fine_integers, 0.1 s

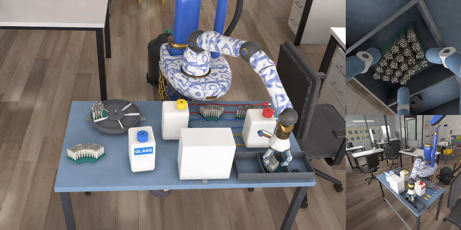R 637 198 55, -1 -1 -100, -26 96 -1, 67, tips 0 -41 147, 36 21 146, -36 21 146. Base. Camera 1658 -620 1272, -74 24 -63, 26 96 6
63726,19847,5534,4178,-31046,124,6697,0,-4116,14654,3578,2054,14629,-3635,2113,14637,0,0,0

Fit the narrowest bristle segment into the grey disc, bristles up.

63751,19820,5089,4176,-31064,119,4048,0,-3016,14654,2692,1577,14677,-2635,1513,14637,-10,8,0
